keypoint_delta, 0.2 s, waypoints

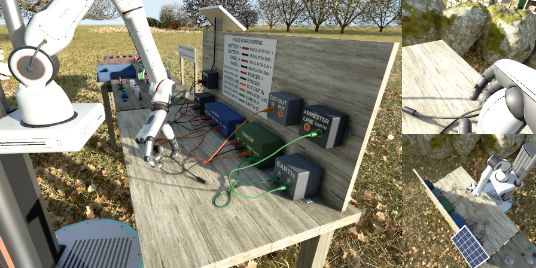R -116 450 732, 35 91 -24, -57 0 -83, 25, tips 24 34 154, 24 98 156, 9 62 105, -14 57 94, -30 56 85. Base. Camera 495, 0 42 91, 100 0 0

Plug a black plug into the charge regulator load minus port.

R504498497496499494505499507t500508500i500493500m500499500r500500500l500500500 B500500500
